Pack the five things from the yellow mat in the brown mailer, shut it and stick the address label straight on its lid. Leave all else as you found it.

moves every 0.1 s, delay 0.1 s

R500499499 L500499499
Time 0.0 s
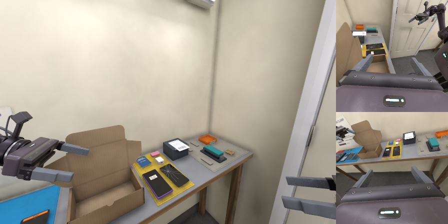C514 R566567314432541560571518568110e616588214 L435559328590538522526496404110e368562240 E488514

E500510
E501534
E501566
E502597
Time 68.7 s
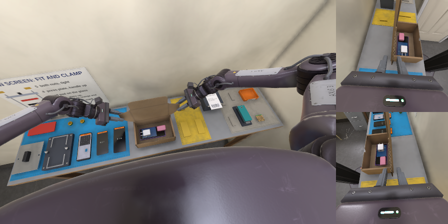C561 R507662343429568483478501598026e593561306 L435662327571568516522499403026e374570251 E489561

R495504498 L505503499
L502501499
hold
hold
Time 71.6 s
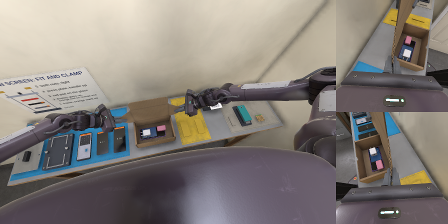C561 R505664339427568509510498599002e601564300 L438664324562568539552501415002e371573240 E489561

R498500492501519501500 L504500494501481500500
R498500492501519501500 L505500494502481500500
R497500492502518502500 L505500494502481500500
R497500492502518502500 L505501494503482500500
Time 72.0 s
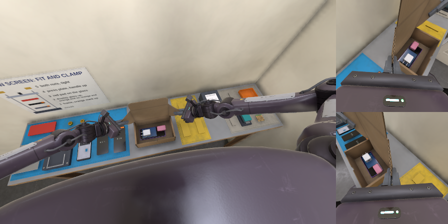C561 R505664336432567531539497592002e605567294 L439664322548567557575503434002e370573232 E489561

R497500492502518502500 L506501494503482500500
R496501493503518502500 L507501494503482499500
R495501493503518503500 L507501495504482499500
R495501492504518503500 L507501495505483499500e509519503
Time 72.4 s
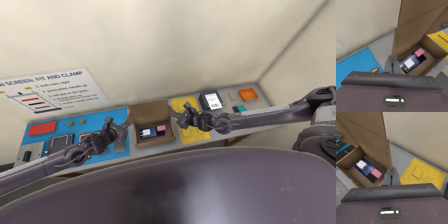C561 R503665333443564552564495577002e605573292 L442664319530563572591505458002e371578229 E489561

R495501492504517503500 L507501495505483499500
R495502493504517504500e480526503 L507502496505483499500
R495502494504517504500 L508502496505483498500
R495502494505517504500 L508502496506483498500
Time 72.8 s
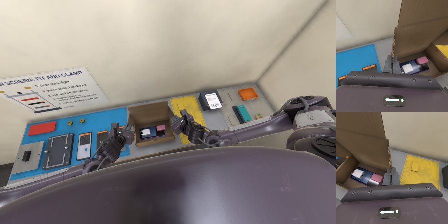C561 R501665331458558570583495555002e598584292 L444665318509557581599506485002e377588230 E489561

R495502493505517505500 L508502496506483498500
R495502493506516505500 L507503496507483498500
R495503494507515506500e467535483 L507504496509484498500
R496505493511512507500e472536472 L506505495512488499500
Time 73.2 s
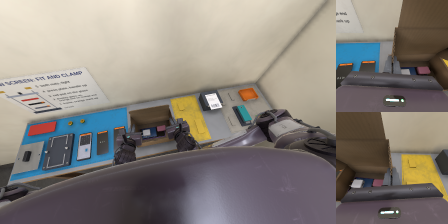C561 R499667328474549583595498531002e584599289 L448666316488549586599502513002e389603231 E489561

R497507492514508506500e479534459 L504507494516492500500e535525487
R500508492517504505500e485528453 L503509493518496502500e533521478
R501509492518501505500e487522454 L502509492518499504500e533517479
R501509494518499504500e484518459 L501510493518500505500e532515484
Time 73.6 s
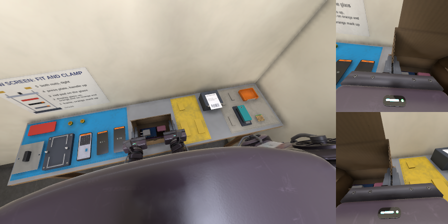C561 R499670325481527594598501520002e574614273 L449670314478527594597499523002e405614226 E489561

R501509495517499503500e479515463 L500510495517500504500e534513489
R501508496514499502500e479510471 L500508496513500504500e530510493
R501505497509499501500e484506481 L500505496508500503500e522506496
R501503498e491503490 L500503498e512503498
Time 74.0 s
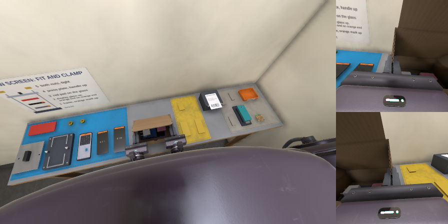C561 R499674324478504598598500522002e566620257 L449674312479503598598500521002e418619221 E489561

R500501498 L500501499501499500500
R500499498501500501500 L500499499
hold
R500499499
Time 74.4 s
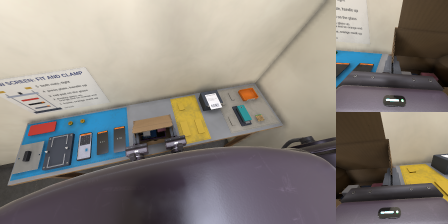C561 R499675323478502598598500522002e564621254 L449675312479502598598500521002e421620220 E489561

L500499500500500500518
hold
hold
hold
hold
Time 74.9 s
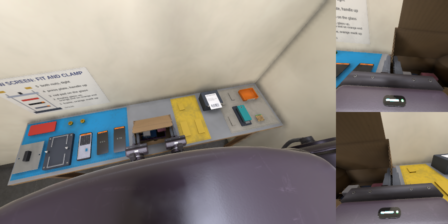C561 R499675323478502598598500522002e564621254 L449675312479502598598500521015e421620220 E489561

hold
hold
hold
L502500488498499497533
L504500477496499492500e494497477
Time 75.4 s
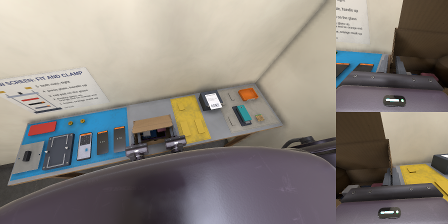C561 R499675323478502598598500522002e564621254 L449674312478502598598499522020e421620220 E489561

L504498470494499488500e489493466
L504496468492499485500e486489463
L501493470492499484500e484485462
L498490473492499484500e482482464
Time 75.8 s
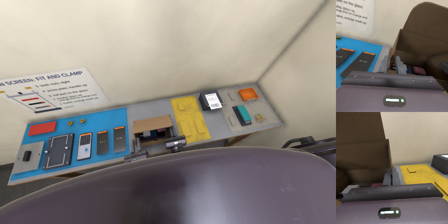C561 R499674323478502598598500522002e564621255 L451673299479517596595482524020e417617207 E489561

L495486478492499484500e476479473
L492483483492499484500
L489482490492499484500
L487481495492499484500
